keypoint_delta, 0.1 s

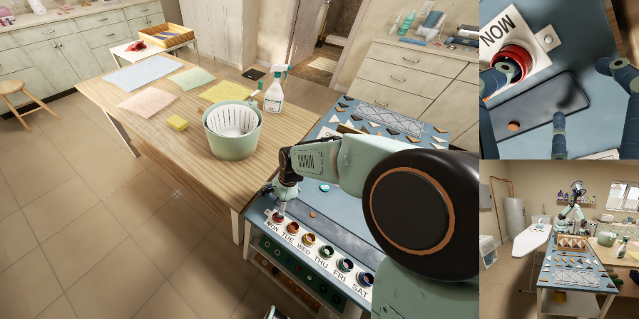R 151 636 317, 0 100 -1, 16 1 99, 94, tips 0 -55 147, 47 27 147, -48 28 147. Base. Camera 665, 0 77 64, 100 0 0

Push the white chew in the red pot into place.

R500495499500501502500500502t500501500i500500500m500500500 B500500500
